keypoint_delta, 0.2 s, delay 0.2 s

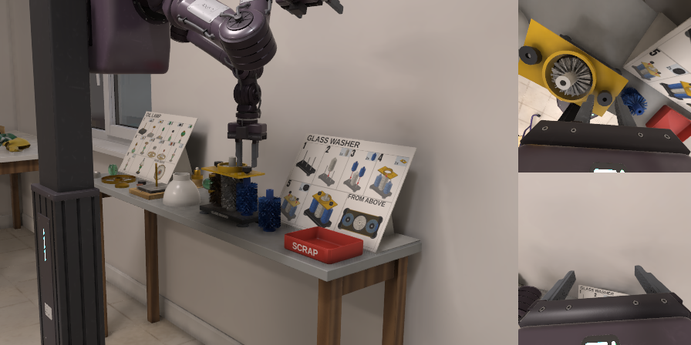R 153 -136 1574, 56 32 76, 81 -5 -58, 110. L -35 295 1756, 0 100 0, 91 0 -40, 38. Base. Camera 1221, 0 18 98, 100 -1 0

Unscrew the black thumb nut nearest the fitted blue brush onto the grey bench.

R500500500500501501500501501 L501500500463500467537500532
